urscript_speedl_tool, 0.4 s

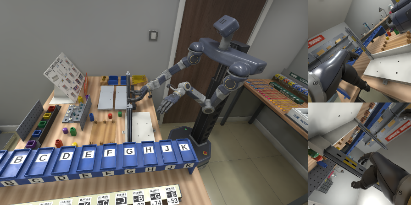R -114 620 856, -98 3 -18, 18 3 -98, 69, tips 15 5 124, 24 89 126, 7 89 125, -10 40 64, -21 38 59. L 123 643 744, -33 83 -45, 57 55 61, 96, tips 15 12 123, 21 -106 124, 4 -106 125, -13 -107 122, -28 -104 102. Base. Camera 1610, 6 61 79, 100 -10 0

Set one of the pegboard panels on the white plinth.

speedl(in_tool([-0.004, 0.001, -0.057, 0.00, 0.00, 0.00]), a=5) # right
rq_move(73) # right
set_thumb([0.000, 0.000, 0.000]) # right
set_index([0.000, 0.000, 0.000]) # right
set_middle([0.000, 0.000, 0.000]) # right
set_ring([0.000, 0.000, 0.003]) # right
set_little([0.000, 0.000, 0.000]) # right
speedl(in_tool([0.000, 0.000, 0.000, 0.00, 0.00, 0.00]), a=5) # left
rq_move(0) # left
set_thumb([0.000, 0.000, 0.000]) # left
set_index([0.000, 0.000, 0.000]) # left
set_middle([0.000, 0.000, 0.000]) # left
set_ring([0.000, 0.000, 0.000]) # left
set_little([0.000, 0.000, 0.000]) # left
set_base([0.000, 0.000, 0.000])
